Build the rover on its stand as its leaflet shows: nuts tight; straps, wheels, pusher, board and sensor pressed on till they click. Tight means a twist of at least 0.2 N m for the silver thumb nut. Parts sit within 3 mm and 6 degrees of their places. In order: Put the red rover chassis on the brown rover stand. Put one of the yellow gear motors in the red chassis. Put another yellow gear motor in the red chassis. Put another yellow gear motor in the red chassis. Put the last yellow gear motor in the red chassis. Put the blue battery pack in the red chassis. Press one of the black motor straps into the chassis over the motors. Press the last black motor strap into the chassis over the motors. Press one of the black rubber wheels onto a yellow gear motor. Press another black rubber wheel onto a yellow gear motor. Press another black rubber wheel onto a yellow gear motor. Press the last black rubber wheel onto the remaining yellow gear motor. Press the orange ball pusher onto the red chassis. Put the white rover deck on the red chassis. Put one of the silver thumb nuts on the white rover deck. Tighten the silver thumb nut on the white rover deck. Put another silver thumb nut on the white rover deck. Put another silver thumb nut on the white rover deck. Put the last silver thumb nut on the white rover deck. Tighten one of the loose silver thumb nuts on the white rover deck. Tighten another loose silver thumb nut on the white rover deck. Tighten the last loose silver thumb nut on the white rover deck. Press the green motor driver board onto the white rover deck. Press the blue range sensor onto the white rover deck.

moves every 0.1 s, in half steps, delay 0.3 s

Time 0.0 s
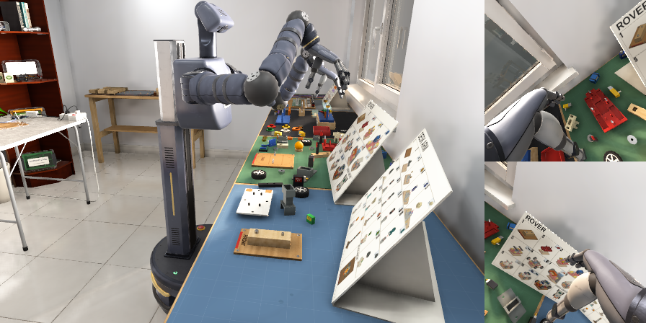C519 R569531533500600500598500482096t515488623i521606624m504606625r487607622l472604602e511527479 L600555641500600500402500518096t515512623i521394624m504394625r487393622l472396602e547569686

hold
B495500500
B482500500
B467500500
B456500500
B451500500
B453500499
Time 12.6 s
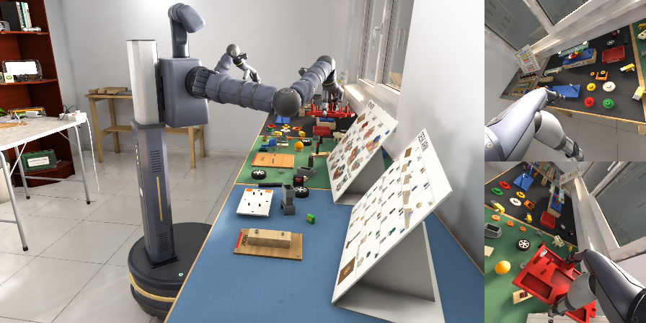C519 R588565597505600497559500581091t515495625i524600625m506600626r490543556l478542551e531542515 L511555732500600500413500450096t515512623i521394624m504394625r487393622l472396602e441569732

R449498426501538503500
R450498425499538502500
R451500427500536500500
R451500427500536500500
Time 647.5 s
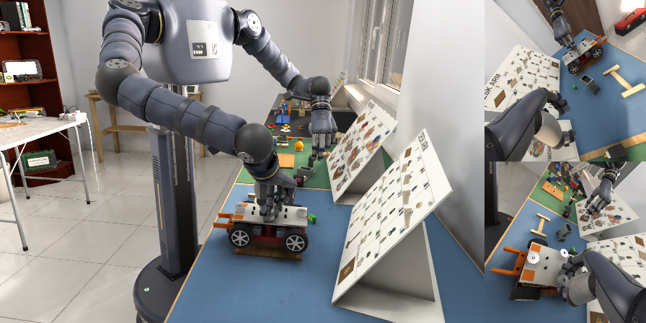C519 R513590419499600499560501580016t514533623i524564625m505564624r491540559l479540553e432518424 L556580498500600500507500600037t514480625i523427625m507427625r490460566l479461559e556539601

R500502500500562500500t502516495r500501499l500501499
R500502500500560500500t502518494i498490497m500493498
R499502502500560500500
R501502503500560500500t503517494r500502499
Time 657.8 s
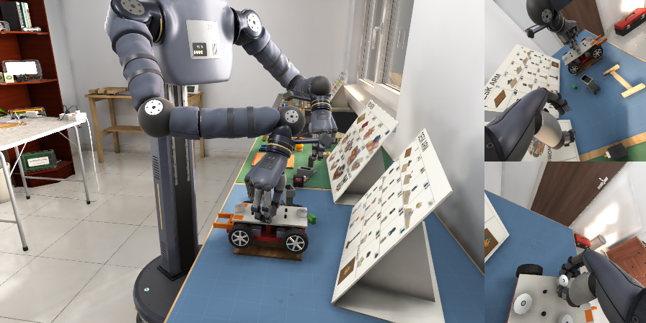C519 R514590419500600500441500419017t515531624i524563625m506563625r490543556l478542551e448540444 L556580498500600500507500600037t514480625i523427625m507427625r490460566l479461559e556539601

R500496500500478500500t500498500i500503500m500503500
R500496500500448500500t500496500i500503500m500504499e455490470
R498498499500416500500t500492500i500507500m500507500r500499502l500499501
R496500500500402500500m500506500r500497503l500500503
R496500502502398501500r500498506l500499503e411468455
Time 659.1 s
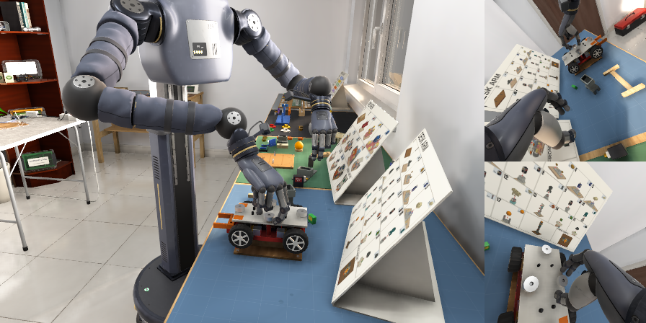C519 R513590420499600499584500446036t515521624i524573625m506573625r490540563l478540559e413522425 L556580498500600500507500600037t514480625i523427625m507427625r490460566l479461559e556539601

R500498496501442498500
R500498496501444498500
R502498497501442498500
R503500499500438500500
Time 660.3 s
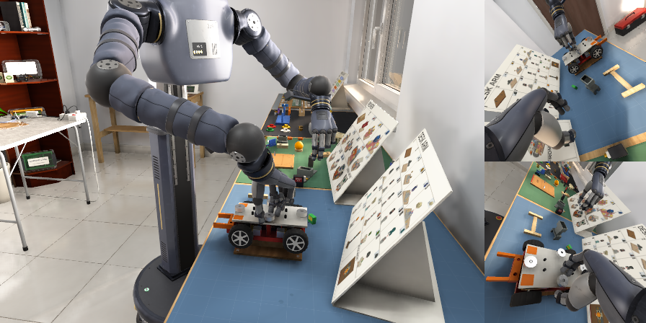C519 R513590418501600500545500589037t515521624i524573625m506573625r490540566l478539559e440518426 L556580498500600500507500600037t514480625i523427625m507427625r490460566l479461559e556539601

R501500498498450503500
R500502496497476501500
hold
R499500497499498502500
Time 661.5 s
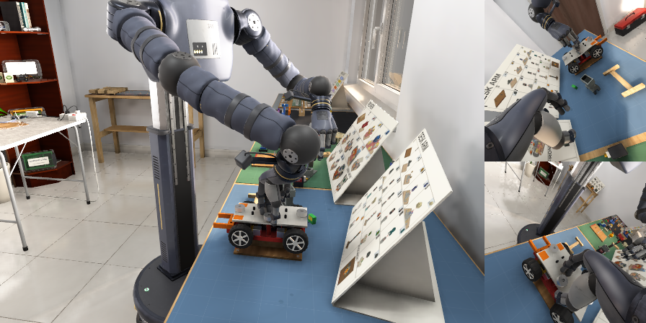C519 R514590419500600501475499597037t515521624i524573625m506573625r490540566l478539559e464514436 L556580498500600500507500600037t514480625i523427625m507427625r490460566l479461559e556539601

R497500501t500502500i500498500m500498500
R497500501498502499500t501513498i499493499m500493498r500500498l501500499
Rt500505500i500494500m500494500r500500501l501500500
R500500500500506500500t500502500i500495500m500496500r500500501
R500498500502514501500t500499500i500499500m501500500r500500501l500500501
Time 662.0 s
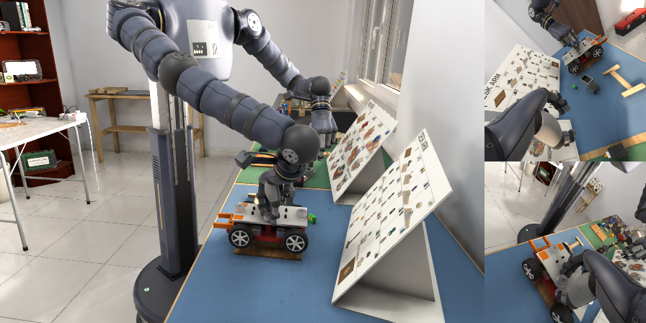C519 R514590419500600500475500597028t515525625i524568626m506568626r490540566l478539559e464514435 L556580498500600500507500600037t514480625i523427625m507427625r490460566l479461559e556539601

R498500499500532500500t501514496i499495498m500495497r500500498l500500499
R498502499500550500500t502525491i498489496m499489495r500500497l500500497
R498502499500572500500t503527489i498486495m499487494r500500497
R497500501500590500500t504527489i498485495m499486495r500500497l501500497e388508457
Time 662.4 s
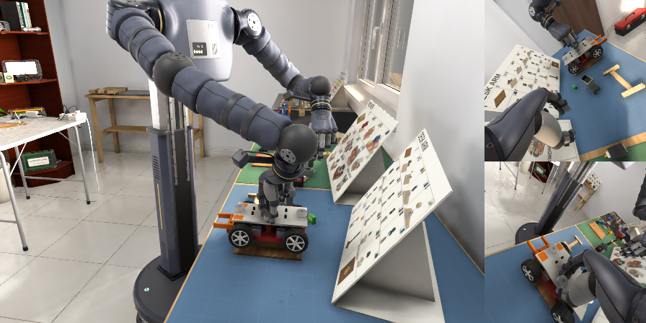C519 R514590419500600500484500599021t515529624i524565625m506565625r490540566l479539559e459515432 L556580498500600500507500600037t514480625i523427625m507427625r490460566l479461559e556539601

R497500501499598497500t504526490m500487495r500500497
R497500501501600498500t504525490r500500497l501501498
R497500501501596498500t504523491i497487496m500489496r500500497l500500498
R499500502500590500500t504520493i497489497m500490497l500500498e421482487
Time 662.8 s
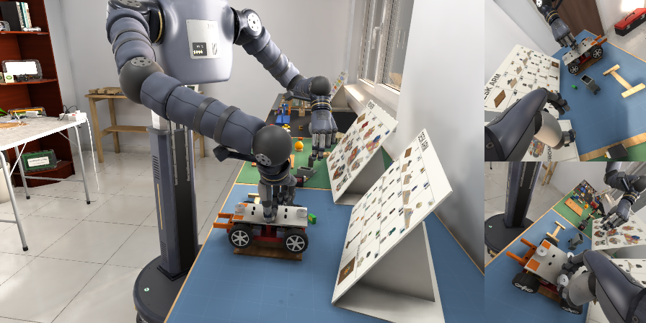C519 R513590418499600499540501591016t514533623i524563625m505564624r490540562l479539556e437517424 L556580498500600500507500600037t514480625i523427625m507427625r490460566l479461559e556540601

R499500502498580499500t504518494i498490497m500491497r500501497l500500498
R500502500498568499500t503517495m500492497l500501498
R499502502500560500500t503515495i498491497
R499502502500558500500t502514495m500493497r499501499l500501499e478498501
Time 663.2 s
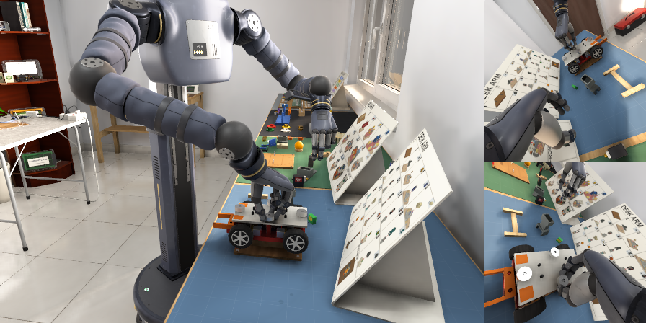C519 R513590419499600500590501544016t515532623i524564625m506564625r490540559l479540553e419514421 L556580498500600500507500600037t514480625i523427625m507427625r490460566l479461559e556539601

R499502502500558500500t502513496i498492498l500501499
R499502502500558500500t502514495r500501499
R499502502500562500500t503517495i499491497m500492497r500501499
R499502502500572500500
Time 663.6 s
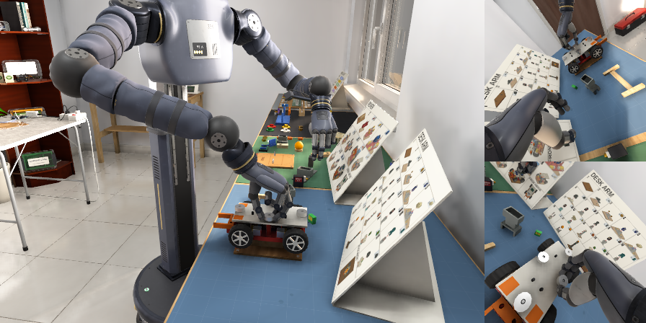C519 R513590419500600500600500499017t515532624i523563625m506563625r490541557l478541551e414514421 L556580498500600500507500600037t514480625i523427625m507427625r490460566l479461559e556539601

R502500501500584500500r500501499
R502500501500594500500
R502502501499600502500e553550528
R503502499499600502500
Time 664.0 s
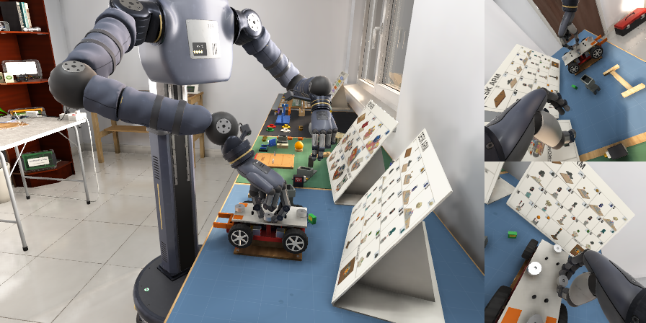C519 R513590419500600500587500451016t514532624i524563625m506564625r490542556l478542551e414523425 L556580498500600500507500600037t514480625i523427625m507427625r490460566l479461559e556539601

R503500499499600502500t503516495m500493497
R502500501501602503500e586538539
R502502501501602503500
R503500499501600503500
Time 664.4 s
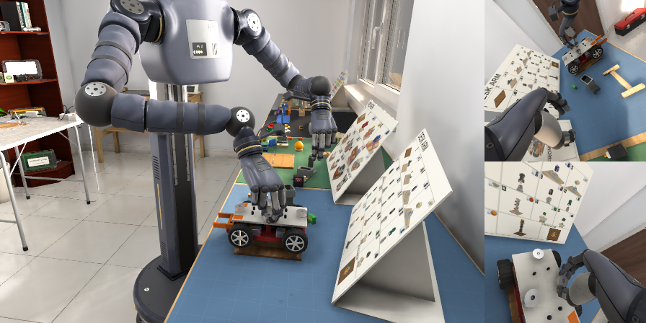C519 R513590419501600500541500409017t514531624i524563625m506563625r490543556l478542551e423531430 L556580498500600500507500600037t514480625i523427625m507427625r490460566l479461559e556539601

R502500501501598503500t504516495i498493498
R501500503501566503500
R501500503501526503500
hold
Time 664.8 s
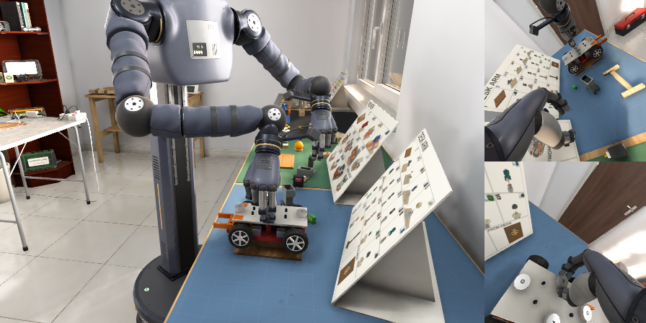C519 R514590419501600500459501409017t514531624i524563625m507563625r490543556l478542551e445539442 L556580498500600500507500600037t514480625i523427625m507427625r490460566l479461559e556539601

hold
hold
hold
R500500500
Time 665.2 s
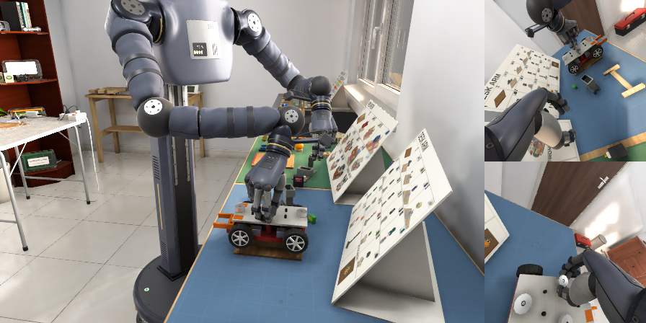C519 R514590419501600500441500419017t515532624i523563625m507564625r490543556l478542551e448539444 L556580498500600500507500600037t514480625i523427625m507427625r490460566l479461559e556539601

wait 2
Rt502508498i499496499m500496499
R500500500500498500500t499500500i500499500m500499500
R500498500500492500500t500498500i500502500m500501500e494494491
R500496500500480500500t500497500i500503500m500503500e483492485
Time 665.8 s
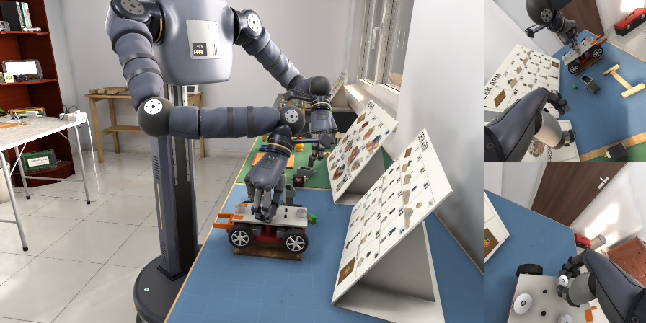C519 R514590419500600500441500419017t515532624i523564625m507564625r490543556l478542551e448539444 L556580498500600500507500600037t514480625i523427625m507427625r490460566l479461559e556539601

R500496500500446500500t500497500i500504500m500504500
R499498502500414500500t500493500i500507500m500508500r500499502l500499501
R496500500500402500500t500493500r500498506l500498505e414476452
R496500500500398500500m500504500r500498506l501498505
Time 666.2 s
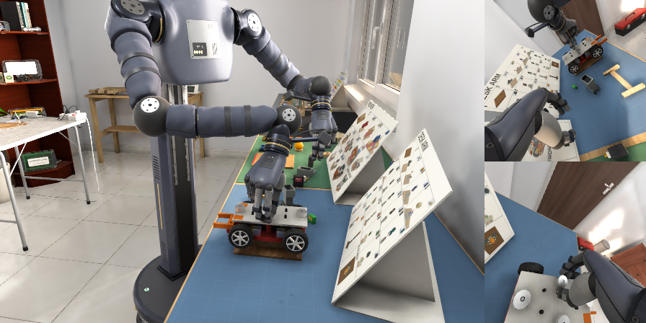C519 R514590419500600500452500412023t515529624i523566625m507567625r490543556l478542551e446538442 L556580498500600500507500600037t514480625i523427625m507427625r490460566l479461559e556539601

R497500501503398499500r500499503l501498504
R497500501503398499500r500500504l501500504e420454463
R498500499501398498500r500500504
R499498497501400498500l500500503
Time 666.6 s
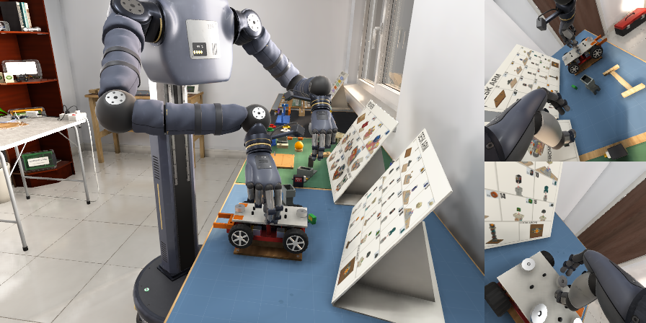C519 R513590419499600500524500403036t515522624i524573625m507573625r490540561l479539555e430534433 L556580498500600500507500600037t514480625i523427625m507427625r490460566l479461559e556539601

R498498499501408498500t500499500e466446472
R499498497501416498500r500500501e488438469
R500498496501426498500
R501498494501436498500
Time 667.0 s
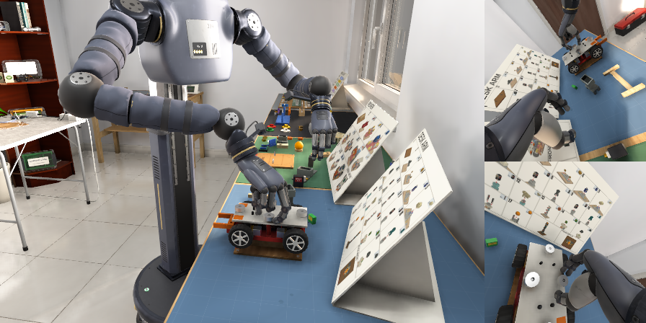C519 R513590420499600500588501453037t515521624i524573625m507573625r490540565l479539559e414521424 L556580498500600500507500600037t514480625i523427625m507427625r490460566l479461559e556539601

R500498496501442498500
R500498496501444498500
R502498497500442500500
R503500499502438501500e525524508
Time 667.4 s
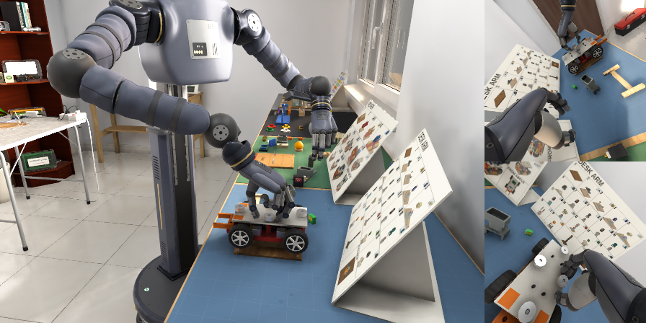C519 R513590419499600499600501497037t515521624i524573625m507573625r490540566l479539560e414513421 L556580498500600500507500600037t514480625i523427625m507427625r490460566l479461559e556539601

R503498499503436499500e529544518
R500500500501424498500
R500500500500410500500
R503500499500400500500
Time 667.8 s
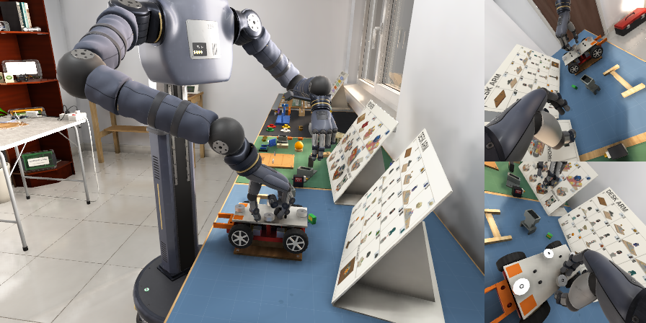C519 R513590419499600500591501541037t515521624i524573625m507573625r490540566l479539560e419513421 L556580498500600500507500600037t514480625i523427625m507427625r490460566l479461559e556539601

R503500499500398500500
R503500499497398501500
R503498499497398501500
R501498498499418502500
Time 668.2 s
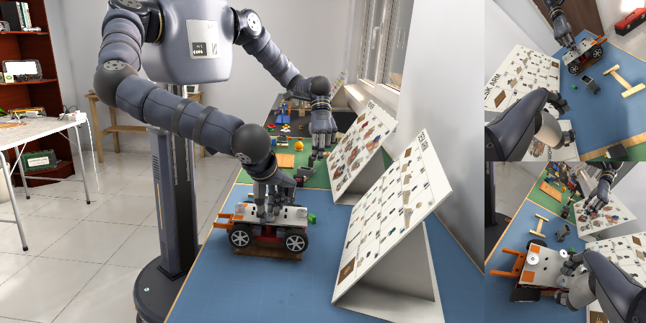C519 R513590419500600501545499589037t515521624i524573625m507573625r490540566l479539560e434518424 L556580498500600500507500600037t514480625i523427625m507427625r490460566l479461559e556539601

R501500498498450503500
R499502497496476502500
R499502497497490501500
hold
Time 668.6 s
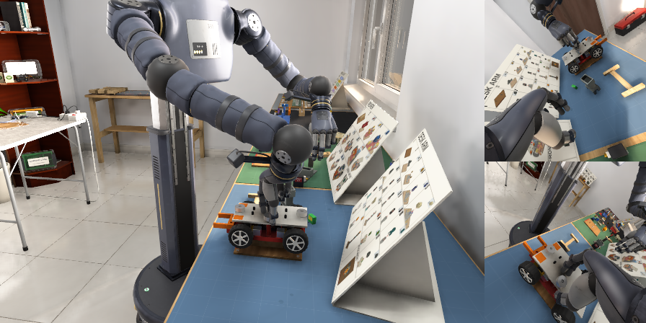C519 R514590419500600501479499598037t515521624i524573625m507573625r490540566l479539560e462516434 L556580498500600500507500600037t514480625i523427625m507427625r490460566l479461559e556539601

hold
hold
hold
hold
hold
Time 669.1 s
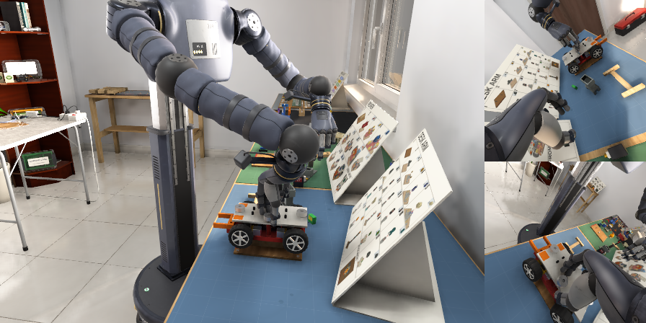C519 R514590419500600500474500597037t515521624i524573625m507573625r490540566l479539560e463515435 L556580498500600500507500600037t514480625i523427625m507427625r490460566l479461559e556539601

hold
R500500500500502500500t500504500i500496500m500496500
Rt500511500i500489500m500488500
Rt501507499i500496499m500497499r500500499l500500499
R498500499500502500500t500501500i500498500m500498500r499500500l500501500
R498500499500508500500t500502500i500499500m500499500
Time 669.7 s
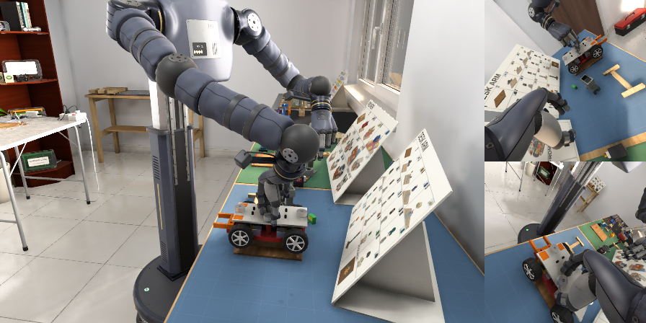C519 R514590418500600500475500597036t515521624i524572625m507572625r490540566l479539560e463515435 L556580498500600500507500600037t514480625i523427625m507427625r490460566l479461559e556539601

R500500500500514500500t500501501i500501501m500501501r500500501l500500501
R500500500500530500500t500503500i500501500m500501500
R498500499500550500500t500501500i500498500m500498500e437504466
R497500501500576500500t501513496i499491498m499491497r500500498l501500498
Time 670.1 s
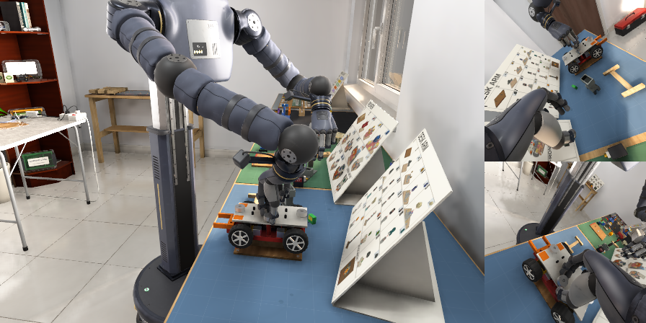C519 R513590418500600500479500598023t515528624i524566625m507566625r490540566l478539560e461516434 L556580498500600500507500600037t514480625i523427625m507427625r490460566l479461559e556539601

R497500501500596500500t503524491i498486496m499486495r500500497
R496498500501606498500t504528488i498485495m499486494l501500497
R497498501499606497500t504526490m500488495r500500497l501500497e379502475
R499498502499598497500t504524491r500500497
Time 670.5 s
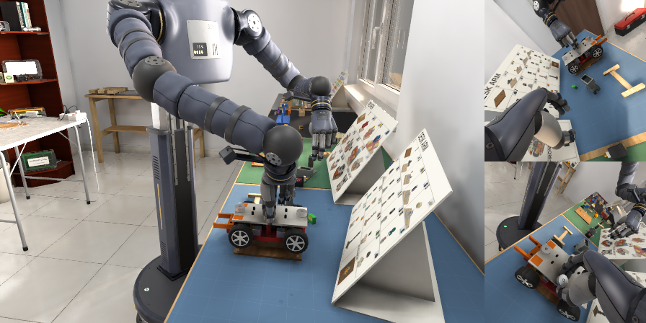C519 R513591419499600499515501599019t515531624i524565625m506565625r490540566l479539560e449517428 L556580498500600500507500600037t514480625i523427625m507427625r490460566l479461559e556540601

R499498502499588497500t503522492i498487496r500500497l501500497
R499498502501580498500t503520493i498489496m499490496r500500497
R499498502501574498500t503518494i498490497m499491497l500500498
R499498502498568499500t503516495i498491497m500492497r500501497l500500498e465506504
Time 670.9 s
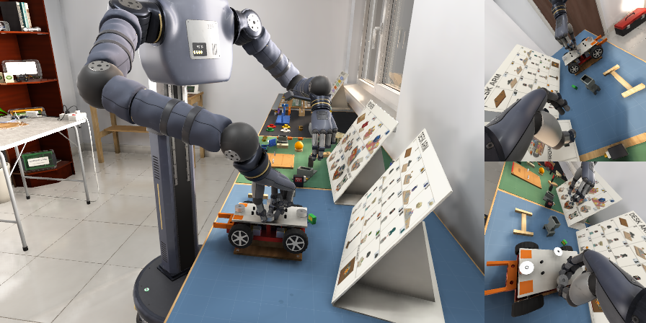C519 R513591419499600500580501561016t514533623i524564625m506564625r490540562l479539556e424518423 L556580498500600500507500600037t514480625i523427625m507427625r490460566l479461559e556539601

R501500503500568500500t503515495l500501498e469538521
R501500503500572500500t503514495i498492497m500493497e474564535
R501500503500578500500i498492498r499501498l500501499
R501500503500586500500l500501499
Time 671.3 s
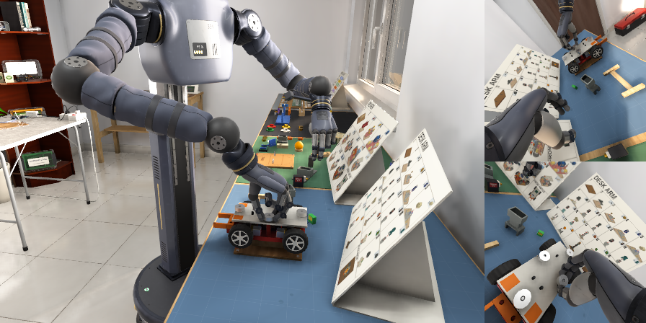C519 R513590419499600500600501503016t514532624i524564625m506564625r491540558l479539553e413520424 L556580498500600500507500600037t514480625i523427625m507427625r490460566l479461559e556539601

R503498502498598499500t503517494i498491497m500492497r499501499
R503498502497606501500t503518494i498490497m500491497r500502499l500501499
R503500502499608502500
R503500499499608502500t503519494l500501500
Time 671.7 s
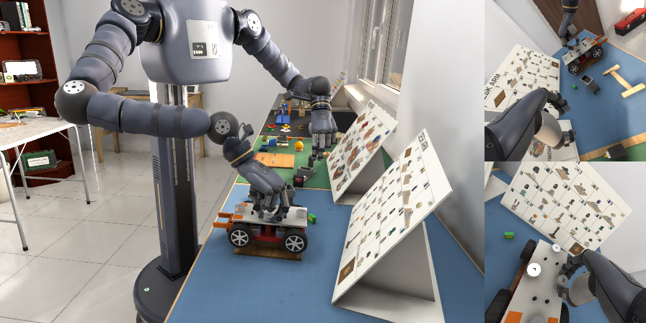C519 R513590419500600501588501452017t514532623i524564625m506564625r490541556l479541551e411530430 L556580498500600500507500600037t514480625i523427625m507427625r490460566l479461559e556539601

R502498501499608502500
R502498501499608502500t503518494i499491497m499493497e603526549
R503500499501608503500
R502498501501584503500t503516495i499492497
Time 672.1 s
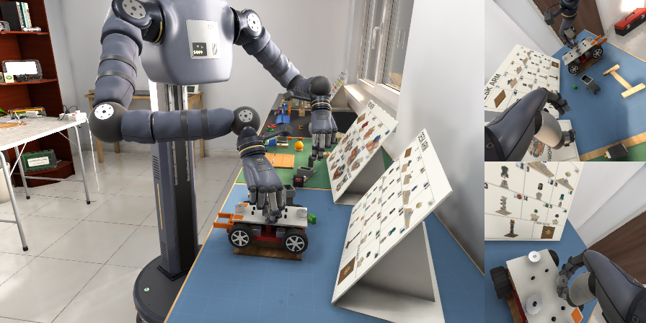C519 R513590419501600500527500404017t514531624i523563625m506563625r490543556l478542551e424543440 L556580498500600500507500600037t514480625i523427625m507427625r490460566l479461559e556539601

R501498503501540503500i499493498m500494497
hold
hold
Rt503514496m500495498
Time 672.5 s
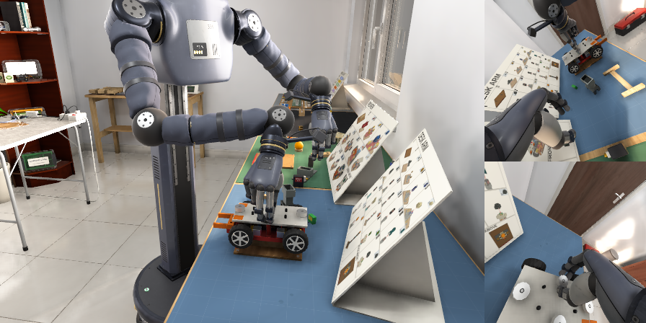C519 R514590419501600500455500411016t514531624i524563625m505563625r490543556l478542551e444547450 L556580498500600500507500600037t514480625i523427625m507427625r490460566l479461559e556539601

Rt503511497i499494499m500496499
hold
hold
Rt502510497
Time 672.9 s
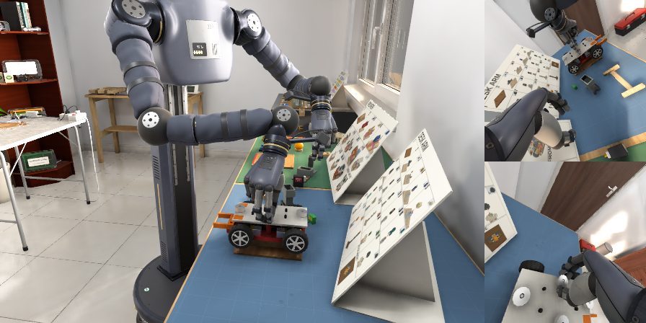C519 R513590419500600500451500413017t515531624i524563625m506563625r490543556l478542551e446547451 L556580498500600500507500600037t514480625i523427625m507427625r490460566l479461559e556539601

hold
Ri499495498
hold
Rt501505499i499497499m500498499
Rt500499500i500500501m500499500
R500498500500496500500t500498500i500501500m500502500
R502496501500488500500t500497500i500503500m500503500
R500496500500464500500t500497500i500504500m500504500
R498498499500430500500t500493500i500508500m500508500r500499502l500499501e433492464
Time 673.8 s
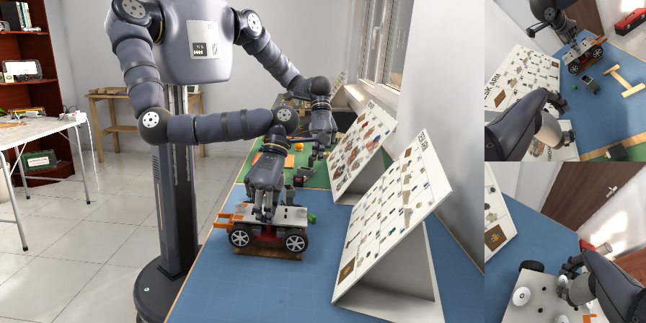C519 R513590419500600500452500412019t514530624i524565626m506564625r490543556l478542551e446547451 L556580498500600500507500600037t514480625i523427625m507427625r490460566l479461559e556539601

R497500501500408500500r500496503l501498505
R494500501500402500500t501495500r500499505l500499503
R496500500501400498500m501501500r500499503l501499505e410468452
R498500499503400499500r500501505l500499504
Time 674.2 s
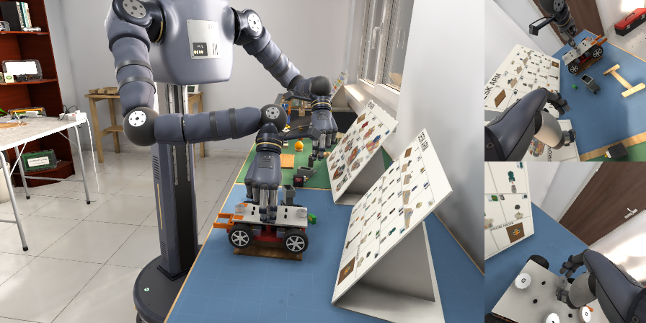C519 R514590419500600500487500401031t514525624i524571626m506571625r490542557l478541552e438546447 L556580498500600500507500600037t514480625i523427625m507427625r490460566l479461559e556539601

R500500500503400499500
R497500501501400498500i500499500r500501503l500499502e442444457
R497498498501406498500r500500502
R498498496501416498500l501500501e482438461
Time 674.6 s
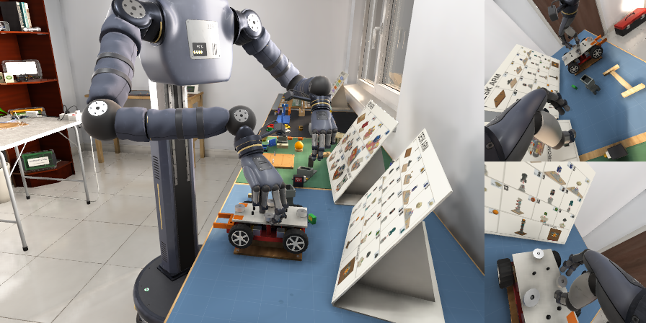C519 R513590420499600500566501425037t515521624i524573626m507573625r490541563l478539558e416537435 L556580498500600500507500600037t514480625i523427625m507427625r490460566l479461559e556539601

R499498497501422498500
R500498496501428498500r500499501
R500500496503432499500
R500500496503436499500
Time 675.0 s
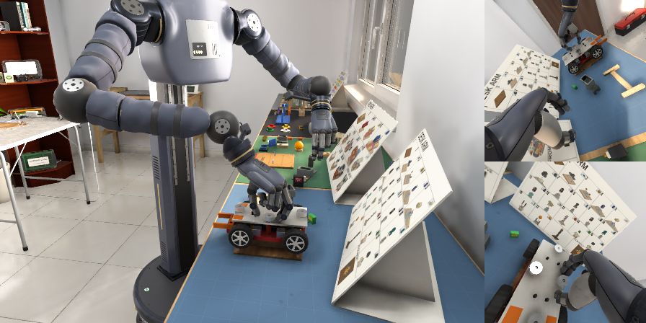C519 R513590420499600499597501474036t515521624i524573626m507573625r490541565l479539559e411527428 L556580498500600500507500600037t514480625i523427625m507427625r490460566l479461559e556539601

R502500497501450498500
R503502499501468498500
R502502501501484498500
hold
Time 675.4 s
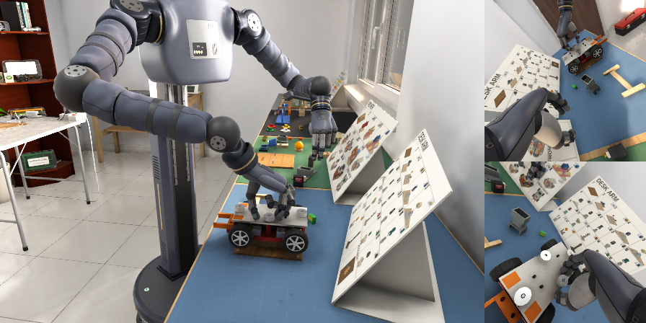C519 R513590419499600500597501523036t515521624i524572626m507573625r490540566l479539559e414521424 L556580498500600500507500600037t514480625i523427625m507427625r490460566l479461559e556539601

hold
hold
hold
hold
hold
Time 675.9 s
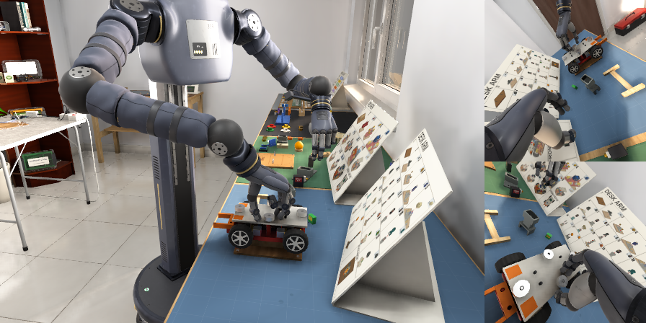C519 R513590419500600500594500533036t515521624i524572626m507573625r490540566l479539559e417521424 L556580498500600500507500600037t514480625i523427625m507427625r490460566l479461559e556539601

hold
Rt500507501i500494500m500491500
R498500499499502502500t500511501m500488500
Rt500510500i500493500m500494500
R500498500500502500500i500493500m500498500
R500500500500506500500t500504498i499496499m499496498
R500500500500514500500t501510496i499495498m499492497r500500497l500500498
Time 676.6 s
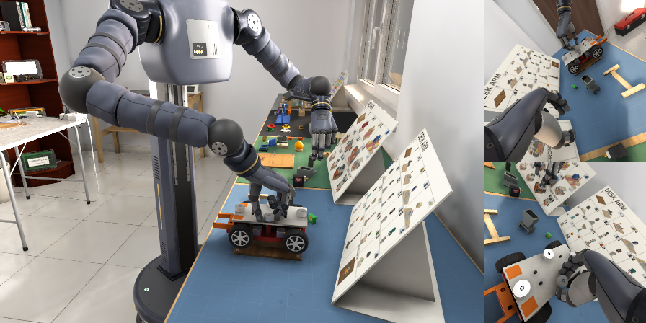C519 R513590419500600500595500532023t515529625i524567626m507565626r490540566l479539559e417521424 L556580498500600500507500600037t514480625i523427625m507427625r490460566l479461559e556539601

R497500501500532500500m499493497
R497500501500548500500t501511497m500494498r500500497l501500497
R499500502500562500500t501513496i499494498m500493497r500500497e474524515
R499498502500572500500t502514496i498493498m500492497r500500497l501501498
